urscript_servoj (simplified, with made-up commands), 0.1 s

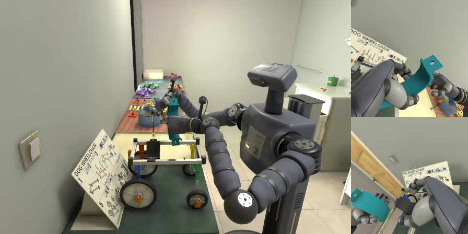R joints 29 60 8 113 106 -64 58, 484 -253 1151, 1 95 -30, 100 -1 0, 63, tips 15 8 124, 24 86 126, 6 86 125, -10 40 66, -21 40 59. L joints 77 23 -62 122 37 -55 128, 464 -140 1157, -2 -97 -25, -100 3 -3, 42, tips 15 -18 124, 23 -74 125, 6 -74 125, -10 -43 56, -22 -42 50. Torso joints 614. Base. Camera 697 804 1523, -24 -91 -35, -97 25 1
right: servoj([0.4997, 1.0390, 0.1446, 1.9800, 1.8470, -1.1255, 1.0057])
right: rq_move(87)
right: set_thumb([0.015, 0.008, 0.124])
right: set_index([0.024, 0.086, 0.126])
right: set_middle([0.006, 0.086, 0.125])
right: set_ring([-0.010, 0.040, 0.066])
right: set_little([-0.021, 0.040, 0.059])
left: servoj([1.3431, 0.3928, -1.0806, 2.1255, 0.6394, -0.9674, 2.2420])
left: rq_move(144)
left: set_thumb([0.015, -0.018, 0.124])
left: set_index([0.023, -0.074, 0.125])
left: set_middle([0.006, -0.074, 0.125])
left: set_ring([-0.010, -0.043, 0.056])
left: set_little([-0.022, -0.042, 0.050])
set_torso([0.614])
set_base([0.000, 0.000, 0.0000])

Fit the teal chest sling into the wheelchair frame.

right: servoj([0.6341, 1.0926, 0.0391, 1.9228, 1.8390, -1.2152, 0.9390])
right: rq_move(86)
right: set_little([-0.022, 0.040, 0.058])
left: servoj([1.4434, 0.4124, -1.1214, 2.1172, 0.7885, -1.0346, 2.1321])
left: rq_move(183)
left: set_thumb([0.017, -0.040, 0.119])
left: set_index([0.023, -0.064, 0.123])
left: set_middle([0.006, -0.064, 0.122])
left: set_little([-0.021, -0.041, 0.051])
set_base([0.000, 0.000, 0.0001])
